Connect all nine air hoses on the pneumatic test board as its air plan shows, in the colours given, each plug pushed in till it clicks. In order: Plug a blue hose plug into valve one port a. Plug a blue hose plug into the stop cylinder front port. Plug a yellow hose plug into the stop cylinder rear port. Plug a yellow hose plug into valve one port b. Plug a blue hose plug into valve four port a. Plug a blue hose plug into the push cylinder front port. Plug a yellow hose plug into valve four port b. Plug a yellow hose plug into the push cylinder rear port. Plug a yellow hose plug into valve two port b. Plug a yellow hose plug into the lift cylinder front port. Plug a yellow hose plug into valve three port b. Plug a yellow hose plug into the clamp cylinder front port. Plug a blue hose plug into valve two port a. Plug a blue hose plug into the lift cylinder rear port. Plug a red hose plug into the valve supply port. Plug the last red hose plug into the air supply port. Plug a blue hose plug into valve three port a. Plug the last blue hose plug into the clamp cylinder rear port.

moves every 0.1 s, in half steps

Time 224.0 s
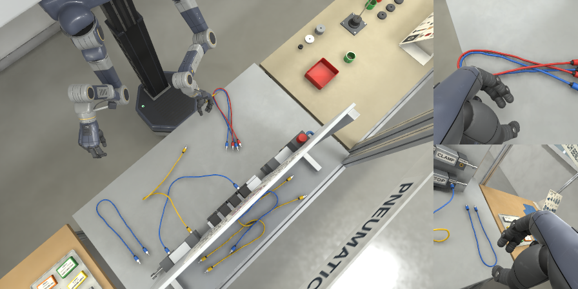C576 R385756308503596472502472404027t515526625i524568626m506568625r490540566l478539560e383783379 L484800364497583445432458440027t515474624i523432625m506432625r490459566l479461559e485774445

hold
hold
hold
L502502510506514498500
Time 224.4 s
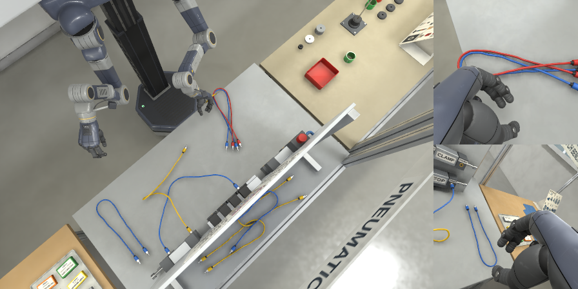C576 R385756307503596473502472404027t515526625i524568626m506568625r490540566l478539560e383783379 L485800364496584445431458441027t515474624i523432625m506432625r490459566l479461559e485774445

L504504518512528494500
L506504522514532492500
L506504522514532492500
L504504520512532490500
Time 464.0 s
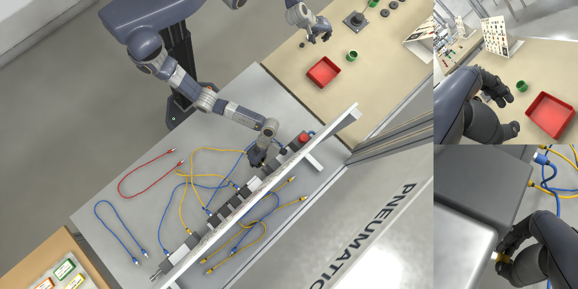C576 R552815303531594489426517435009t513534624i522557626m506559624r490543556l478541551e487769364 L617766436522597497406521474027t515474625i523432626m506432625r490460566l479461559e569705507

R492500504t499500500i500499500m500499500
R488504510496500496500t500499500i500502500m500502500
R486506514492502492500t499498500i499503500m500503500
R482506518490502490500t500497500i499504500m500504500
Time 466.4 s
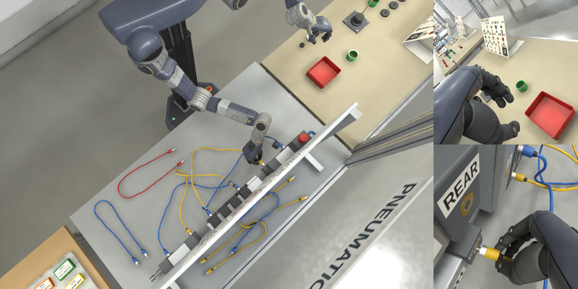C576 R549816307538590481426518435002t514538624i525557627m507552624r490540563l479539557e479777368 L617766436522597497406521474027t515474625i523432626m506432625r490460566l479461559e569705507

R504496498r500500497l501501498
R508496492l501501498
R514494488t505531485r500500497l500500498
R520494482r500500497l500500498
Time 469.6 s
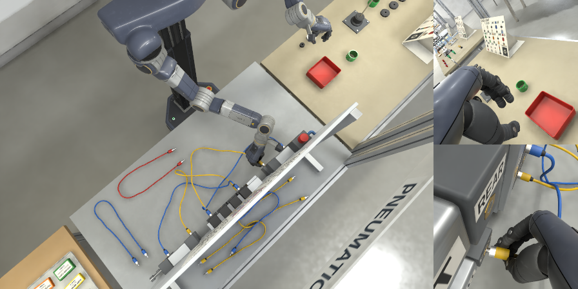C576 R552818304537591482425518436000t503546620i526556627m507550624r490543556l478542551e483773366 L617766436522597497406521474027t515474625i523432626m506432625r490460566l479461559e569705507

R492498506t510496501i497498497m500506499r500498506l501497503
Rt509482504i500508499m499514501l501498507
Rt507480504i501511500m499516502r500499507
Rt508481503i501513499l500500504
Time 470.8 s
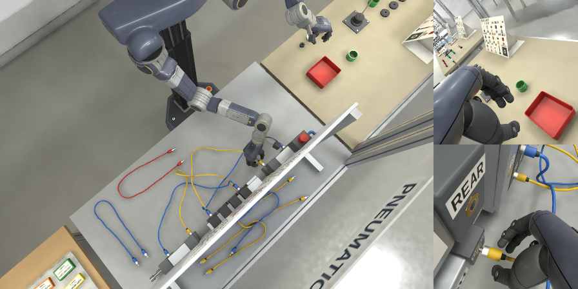C576 R549817306538590481427518434025t515526624i523567625m506567625r490540566l479539560e480776368 L617766436522597497406521474027t515474625i523432626m506432625r490460566l479461559e569705507

R492496504
hold
hold
hold
Rt500505500i500496500m500495500
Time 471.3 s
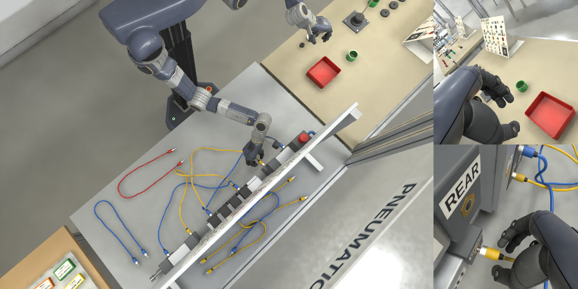C576 R549816306538590481427518434025t515526624i523567625m506567625r490540566l479539560e479777368 L617766436522597497406521474027t515474625i523432626m506432625r490460566l479461559e569705507

hold
Ri500496500m500495500
Rt500504500i500496500m500495500
Rt499504500i500496500m500495500
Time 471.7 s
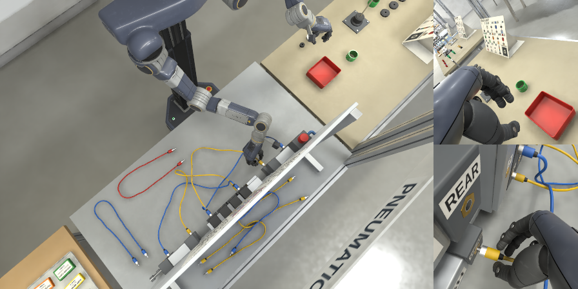C576 R549816306538590481427518434015t516532624i523562625m506561626r490540566l479539560e480777368 L617766436522597497406521474027t515474625i523432626m506432625r490460566l479461559e569705507

Rt499504500i500496500m500495500
Rt500505500i500496500m500494500
Rt500499500i500496500m500495500
Ri500501500m500494500
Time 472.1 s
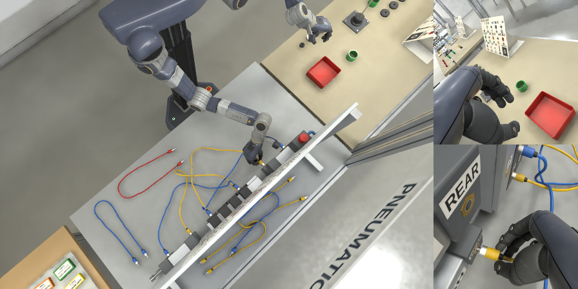C576 R549816307538590481427518434007t514533625i524559626m506554626r490540566l479539560e480777368 L617766436522597497406521474027t515474625i523432626m506432625r490460566l479461559e569705507

Rt501508497i499497498m500498498l500500499
Rt502521493i498491496m500494495r500500497l500500497
Rt503526491i498488496m499492494l501500497
Rt503518494i499491498m499494497r500500497
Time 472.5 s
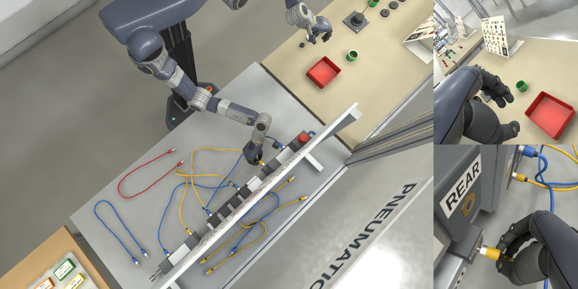C576 R549816307538590481427518434002t514538623i523558625m506552624r490540564l478539558e480777368 L617766436522598497406521474027t515474625i523432626m506432625r490460566l479461559e569705507

Ri499491497r500500497l501501498
R498498500t503513495i499492497m500496498l501500498
R502496498m500495498r500500497l500500498
R506494494r500500497l500500498
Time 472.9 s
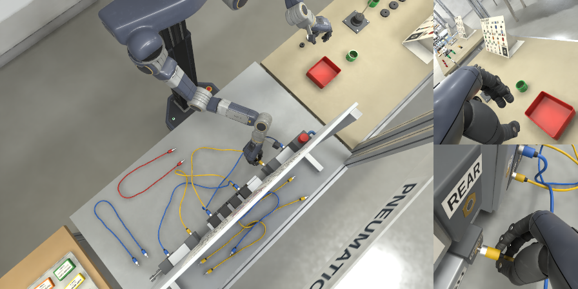C576 R549816306538591481426517435002t514538624i524558625m506552624r490540561l479540555e480776368 L617766436522597497406521474027t515474625i523432626m506432625r490460566l479461559e569705507

R510494490t503515495i498491497m500494497l500500498
R514496484t504518493i498490496m500493496r500501497l500501498
R518496478t505521492i498488496m500492496l500501498
R518494478t507523490i498487495m499491495
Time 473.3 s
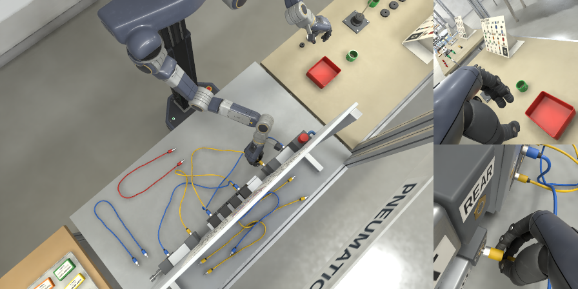C576 R550817305537591482426517435000t509540623i524558625m506550624r490541557l478541552e482774367 L617765436522597497406521474027t515474625i523432626m506432625r490460566l479461559e569705507

Rt508526489i497486495m499490495r500501499l500501499
Rt510528487i497484494m499489494l500501499
Rr500501499
Rr499501499
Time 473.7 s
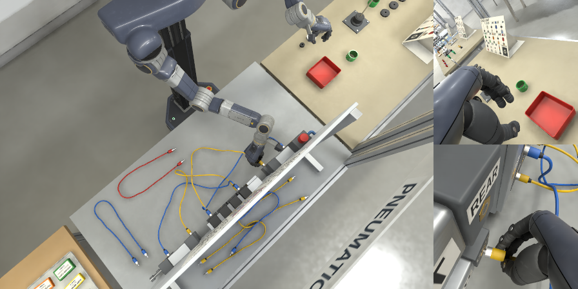C576 R551817305537591482426517435000t507541622i524557625m508549623r490542556l478542551e483774366 L617766436522597497406521474027t515474625i523432626m506432625r490460566l479461559e569705506

Ri497484493m497489494
R512490486
R516492486
R518492486
hold
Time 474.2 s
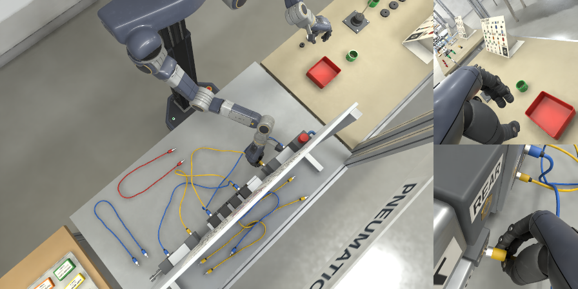C576 R551817305536591482426517435000t507542621i525556625m507547622r490542556l478542551e483773366 L617765436522597497406521474027t515474625i523432626m506432625r490460566l479461559e569705506

R516490486
hold
hold
R510486494
R504486500
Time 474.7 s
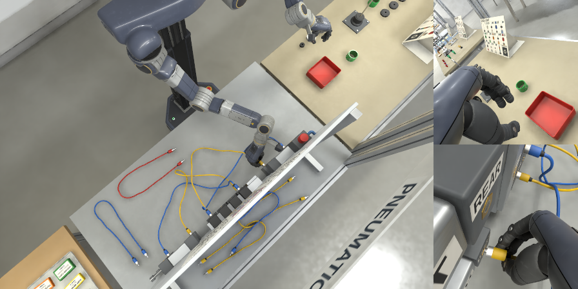C576 R551817305537591482426517435000t507543621i525556625m507547622r490542556l478542551e483774366 L617766436522597497406521474027t515474625i523432626m506432625r490460566l479461559e569705506

R502488500
R504486498498498498500
R508486494
R512486490
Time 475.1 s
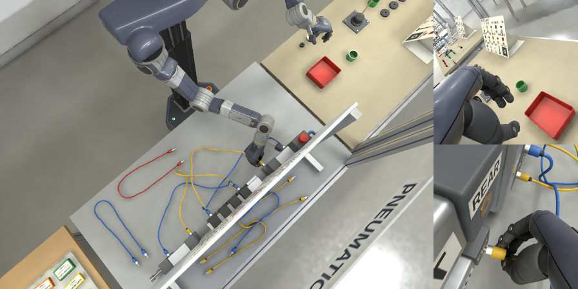C576 R551817305537591482426517435000t508543621i525557625m508548623r490542556l478542551e483774367 L617766436522598497406521474027t515474625i523432626m506432625r490460566l479461559e569705507

R516488484
R518488480
R518486482
hold
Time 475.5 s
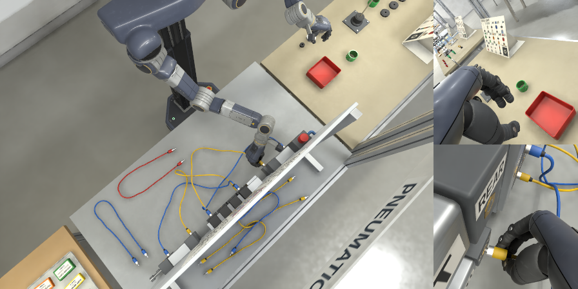C576 R551818305536592482425517436000t506544621i525556625m507548623r490542556l478542551e484773366 L617765437522597497406521474027t515474625i523432626m506432625r490460566l479461559e569705507

hold
R504492496t511522491i496487495m498493496
R492498506t510507498i498496498m499502499r501498502l500500502
R490500506t507490502i500506500m499513501r500499505l501497505
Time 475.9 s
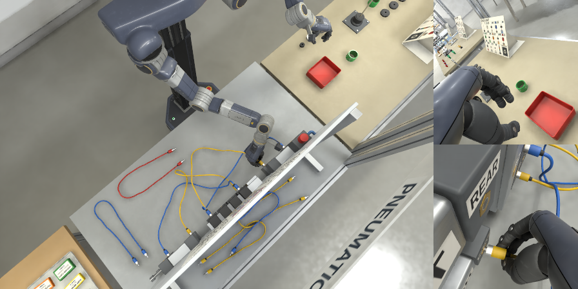C576 R551817305537591482426517435000t508544621i524557625m508548623r490542556l478542551e482775367 L617766436522597497406521474027t515474625i523432626m506432625r490460566l479461559e569705506

Rt506483503i500509500m500514501r500498509l501498505
Rt506482503i500511501m500513502l500499503
R496496500t505485502i500506501m499508502l500500502
Rt501496500r500500502l500500502
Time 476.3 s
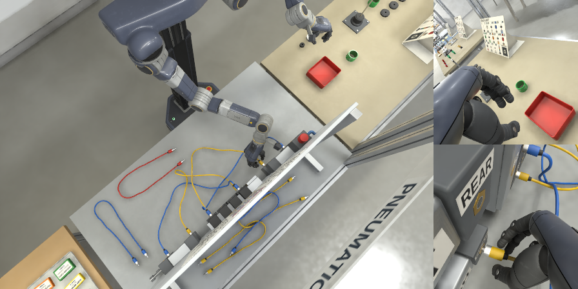C576 R550818305538591481426517434023t515528624i524566625m507564625r490540565l478540556e481775368 L617766436522597497406521474027t515474625i523432626m506432625r490460566l479461559e569705507

Rt499501500m499502500
R498498500l500500502
R496496502
R492494504l501500501
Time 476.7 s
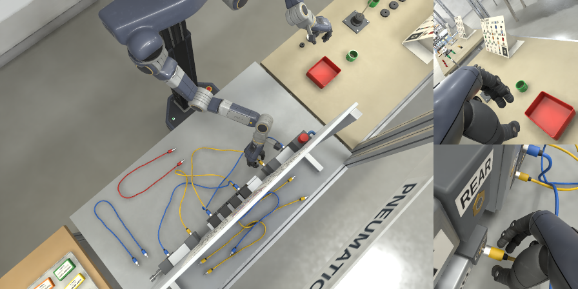C576 R550817305538591481426517434026t515526625i524567626m506567625r490540566l478540559e481776368 L617766436522598497406521474027t515474625i523432626m506432625r490460566l479461559e569705507

R492494504
R492492504
hold
hold
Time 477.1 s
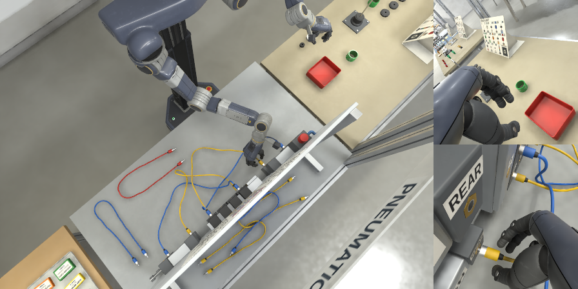C576 R549816306538591481426517434025t515527625i524567626m506567625r490540566l479540559e480776368 L617766436522597497406521474027t515474625i523432626m506432625r490460566l479461559e569705507

hold
Rt500506500i500494500m500495500
hold
Ri500493500m500495500
Rt500505500i500493500m500494500
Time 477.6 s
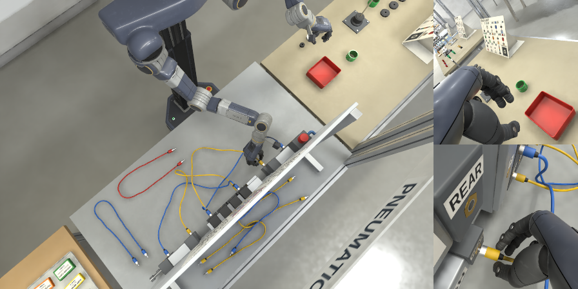C576 R549816306538591481426517434015t515532625i524561626m506562626r490540566l479540559e480776368 L617766436522597497406521474027t515474625i523432626m506432625r490460566l479461559e569705507

Rt500505500i500493500m500495500
Rt500505500i500493500m500494500
Rt500500499i499498499m500494500
Rm500494499
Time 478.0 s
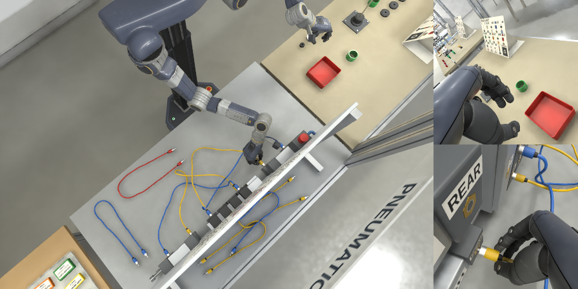C576 R549816306538591481426517435007t514533625i524557627m506555626r490540566l479540559e480776368 L617766436522597497406521474027t515474625i523432626m506432625r490460566l479461559e569705507

Rt501504499i499496498m500499499
Rt502516496i498489497m500496497r500501499l500500499
Rt503527491i497483495m499492495r500500497l500500497
R498498500t505534484i495479492m499488493
